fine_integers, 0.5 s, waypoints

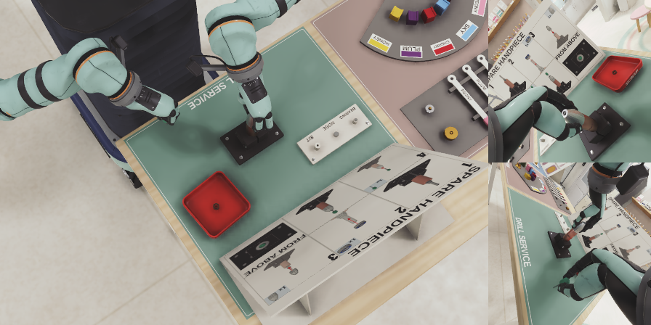R 389 -86 77, 4 3 -100, 83 55 5, 2, tips 12 29 104, 13 48 105, 6 38 53. L 494 45 102, -1 0 -100, -100 2 1, 16, tips 12 -25 104, 21 -54 106, 5 -52 105. Base. Camera 835 -232 1234, -24 18 -95, 58 82 1
38869,-8591,7738,14743,27462,737,190,1241,2872,10402,1332,4834,10519,557,3808,5280,49412,4514,10232,21944,-22377,-77,1563,1164,-2480,10414,2065,-5418,10578,463,-5190,10497,0,0,0

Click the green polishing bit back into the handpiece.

38878,-8598,7731,14749,27463,743,0,1345,3701,10198,1443,3957,10235,554,3813,5277,49637,4413,10136,7696,-30418,-5,63,1669,-5336,9231,1775,-3703,9977,445,-3928,9903,0,-3,-1
